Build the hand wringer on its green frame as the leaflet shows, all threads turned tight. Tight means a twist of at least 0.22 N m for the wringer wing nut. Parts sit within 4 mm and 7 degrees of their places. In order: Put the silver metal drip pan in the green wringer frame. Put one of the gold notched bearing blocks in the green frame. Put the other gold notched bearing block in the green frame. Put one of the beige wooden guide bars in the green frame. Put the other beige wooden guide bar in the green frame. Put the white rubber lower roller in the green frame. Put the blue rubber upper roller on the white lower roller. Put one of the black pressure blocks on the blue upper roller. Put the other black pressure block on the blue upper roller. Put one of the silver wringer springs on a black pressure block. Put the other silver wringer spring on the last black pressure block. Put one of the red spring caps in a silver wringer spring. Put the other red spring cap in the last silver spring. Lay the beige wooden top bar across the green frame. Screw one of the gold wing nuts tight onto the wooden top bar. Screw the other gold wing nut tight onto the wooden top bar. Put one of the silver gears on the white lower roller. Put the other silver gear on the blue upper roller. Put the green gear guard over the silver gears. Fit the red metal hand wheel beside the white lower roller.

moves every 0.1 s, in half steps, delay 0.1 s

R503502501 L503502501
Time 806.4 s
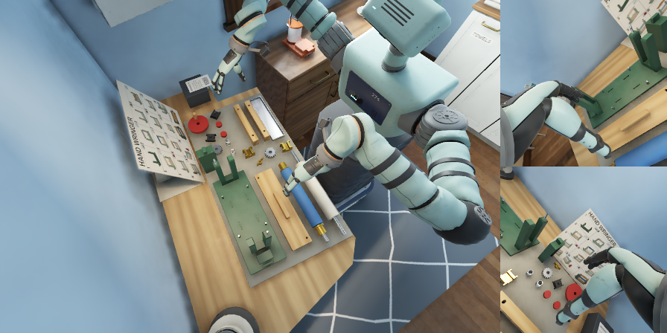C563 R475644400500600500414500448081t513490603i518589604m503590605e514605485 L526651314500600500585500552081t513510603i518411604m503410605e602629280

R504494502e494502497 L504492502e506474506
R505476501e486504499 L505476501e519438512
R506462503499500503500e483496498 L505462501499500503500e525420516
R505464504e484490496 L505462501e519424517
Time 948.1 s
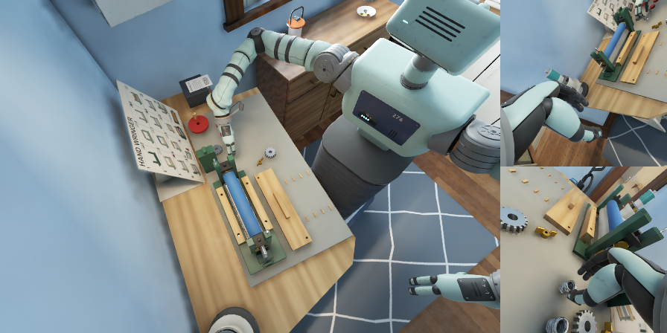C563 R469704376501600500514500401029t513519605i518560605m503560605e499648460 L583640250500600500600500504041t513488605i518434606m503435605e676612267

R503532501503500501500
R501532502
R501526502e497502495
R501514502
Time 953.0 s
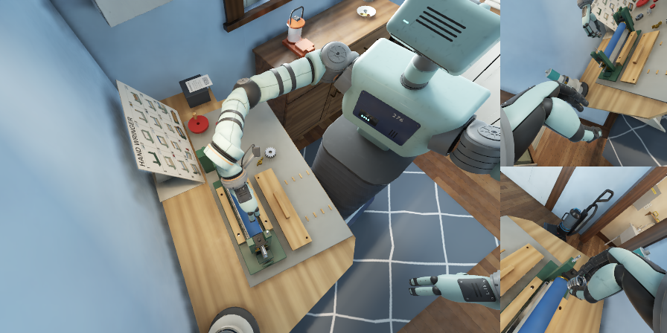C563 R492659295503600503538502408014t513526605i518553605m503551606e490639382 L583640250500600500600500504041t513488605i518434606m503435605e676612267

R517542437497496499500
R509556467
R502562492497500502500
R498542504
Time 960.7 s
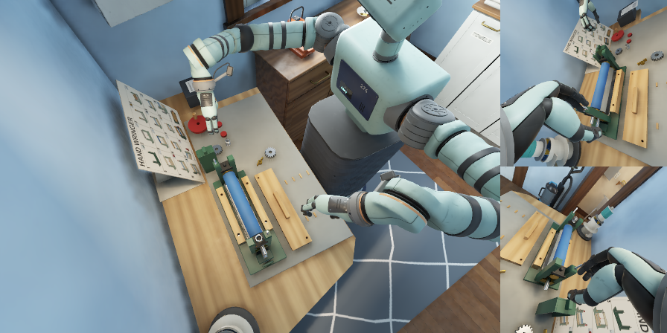C563 R463651366500600499503499400029t513519605i518560605m503560606e485637450 L534640289500600500596500473041t513488605i518434606m503435605e628612277

R503582549502508499500
R501588543499506498500
R501590538499504498500
R501592538500504500500
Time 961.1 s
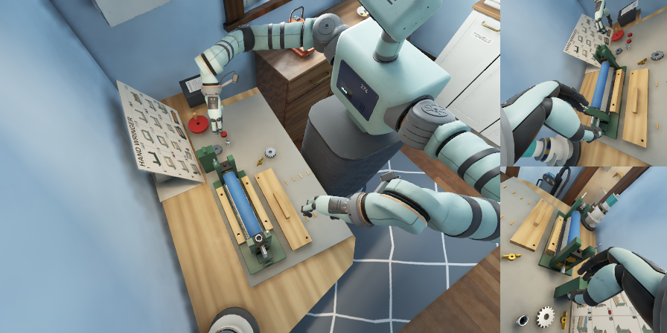C563 R463669376500600499497499400029t513519605i518560605m503560606e486647464 L534640288500600500596500473041t513488605i518434606m503435605e628612277

R503592537500506500500
R503590537500506500500
R503588533500504500500
R502584529500504500500
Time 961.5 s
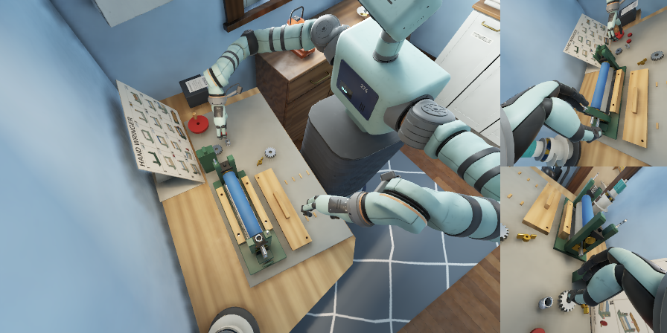C563 R463689384500600499493499400029t513519605i518560605m503560606e491659474 L534640288500600500596500473041t513488605i518434606m503435605e628612277

R502574520
R502558512
R501534506
hold
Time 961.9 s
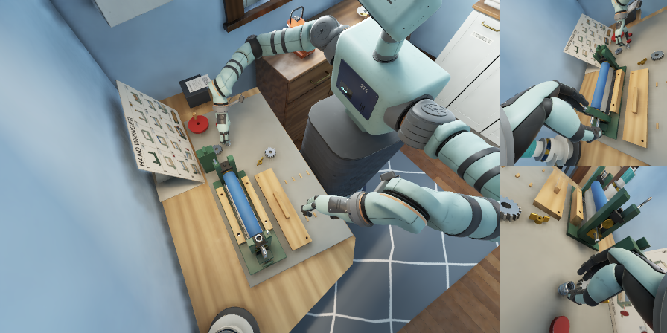C563 R463703388500600499491499400029t513519605i518560605m503560606e495667477 L534640288500600500596500473041t513488605i518434606m503435605e628612277

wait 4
R501500502
hold
hold
R500516500502502499500
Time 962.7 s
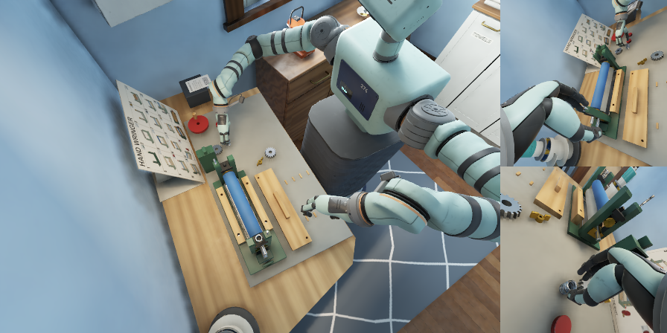C563 R463704388500600499491499400029t513519605i518560605m503560606e495668478 L534640288500600500596500473041t513488605i518434606m503435605e628612277

R500532500
R501532502502500499500
R503524501
R503514501
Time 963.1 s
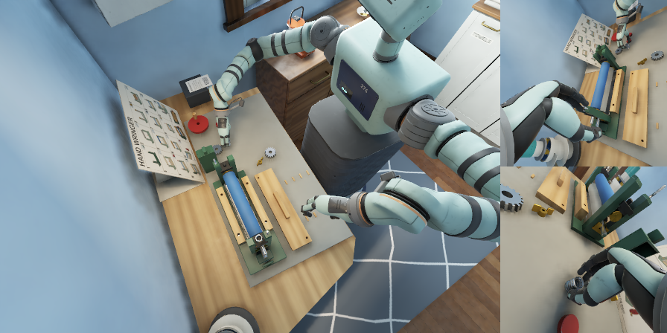C563 R463709388501600500491500400029t513519605i518560605m503560606e495670477 L534640288500600500596500473041t513488605i518434606m503435605e628612277

R501506502
hold
Rt500504500i500497500m501496500
Rt500506500i500494500m501494500
Rt500506500
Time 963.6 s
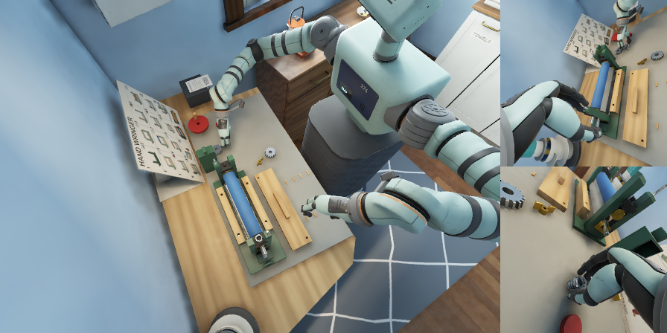C563 R463710388501600500491500400026t513520605i518559605m503558606e496670476 L534640288500600500596500473041t513488605i518434606m503435605e628612277

Rt500505500i500494500m500494500
Rt500505500i500494500m500494500
Rt500500499i500499500m500494500
Rt500504499i500498499m500499499
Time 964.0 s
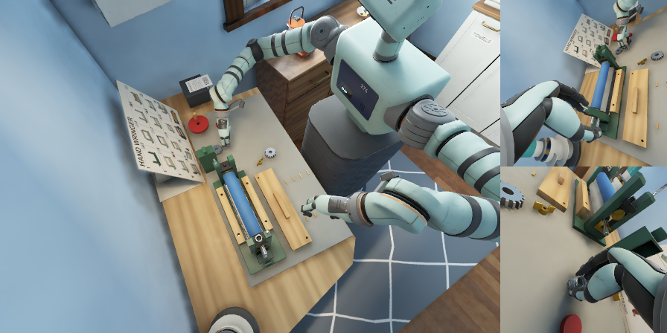C563 R463710388501600500491500400016t513524605i518553606m504552606e496670476 L534640288500600500596500473041t513488605i518434606m503435605e628612277

Rt500509497i500496498m500499498
Rt501512497i499494498m500499498
Rt500509498i499495499
R501500502t501508498
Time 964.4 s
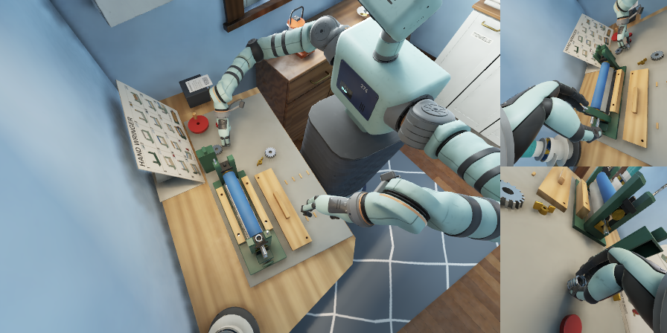C563 R463710388501600500491500400015t513525604i518553605m504552605e496670476 L534640288500600500596500473041t513488605i518434606m503435605e628612277

R501494502
R501486502i500494498m500497499
R503474501
R503462501
